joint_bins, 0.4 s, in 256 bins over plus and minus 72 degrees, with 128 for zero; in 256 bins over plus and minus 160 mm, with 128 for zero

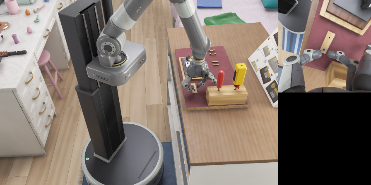R joints -20 31 9 127 -19 27 -19, 427 200 53, 0 0 -100, 63 78 0, 15, tips 0 -20 158, 30 125 157, 0 18 160, -30 125 157. Torso joints 832. Base. Camera 776 -868 1066, -41 61 -68, 86 51 -6

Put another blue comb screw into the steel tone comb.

127 131 127 128 128 125 130 26 128 128 128 128 128 128 128 128 128 128 128 128 128 128 128 128
